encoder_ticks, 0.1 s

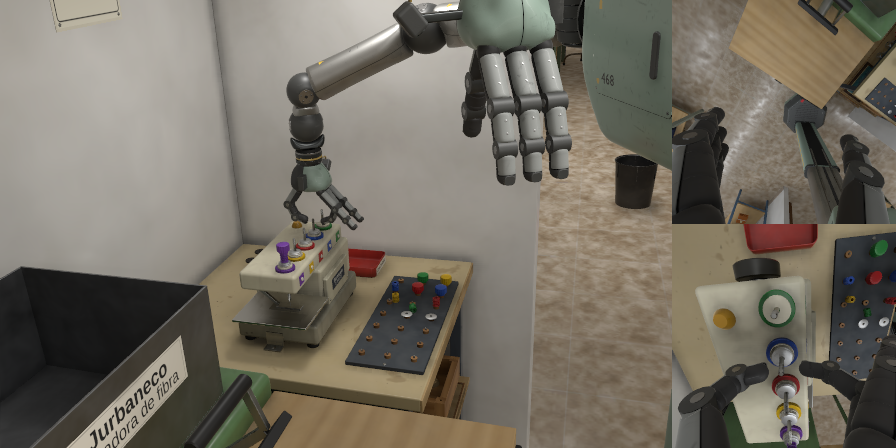R joints 82 58 -111 55 -65 12 -61, 533 -588 208, 0 0 -100, -87 49 0, 31, tips 0 -25 129, 23 102 129, 0 23 131, -23 102 130. L joints -17 140 38 113 -78 47 -128, 443 300 624, 0 0 -100, 0 -100 0, 126, tips 0 76 145, 23 -74 147, 0 -74 147, -23 -74 147. Torso joints 923. Base. Camera 678 895 803, -12 -92 -37, -99 16 -7
2984,2710,788,2672,1312,2182,1356,31,0,-25,129,23,102,129,0,23,131,-23,102,130,1854,3637,2485,3328,1157,2584,596,126,0,76,145,23,-74,147,0,-74,147,-23,-74,147,923,0,0,2048

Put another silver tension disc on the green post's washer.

3034,2757,803,2752,1261,2149,1378,31,0,-25,129,23,101,130,0,23,131,-23,102,130,1855,3637,2485,3329,1156,2584,597,126,0,76,145,23,-74,147,0,-74,147,-23,-74,147,923,0,0,2048
